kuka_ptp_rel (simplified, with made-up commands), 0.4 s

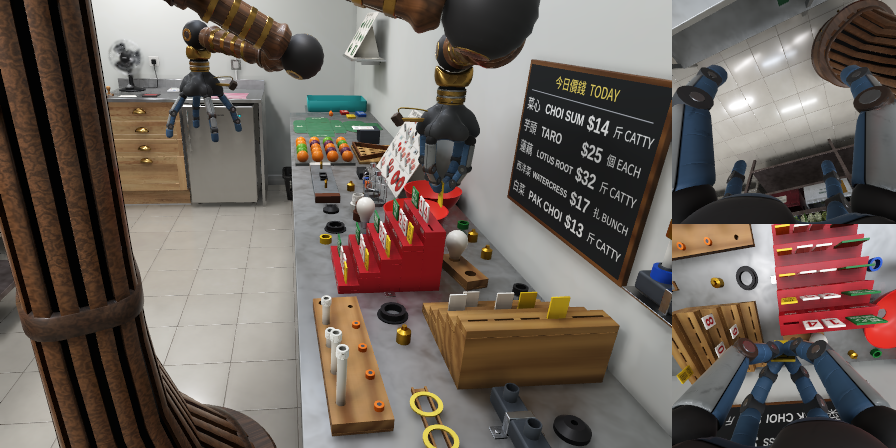R joints 55 76 -103 109 72 -83 42, 625 -252 273, 0 0 -100, 97 26 0, 5, tips 0 -12 178, 11 -1 179, -1 13 178, -13 1 178. L joints -23 63 109 139 -58 -98 -28, 300 503 278, 0 0 -100, 0 -100 0, 195, tips 0 110 179, 110 0 179, 0 -110 179, -110 0 179. Torso joints 620. Base. Camera -86 -1006 602, 46 79 -39, 87 -50 2

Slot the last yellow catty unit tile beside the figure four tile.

R: PTP_REL {A1 -2.03, A2 -0.87, A3 -1.00, A4 -0.72, A5 -1.26, A6 0.49, A7 -2.64}
R: GRIP(0.0)
R: SET_ring({ring_x 0.0, ring_y -1.1, ring_z 0.1})
L: PTP_REL {A1 0.07, A2 -0.03, A3 -0.01, A4 -0.02, A5 0.02, A6 -0.03, A7 -0.05}
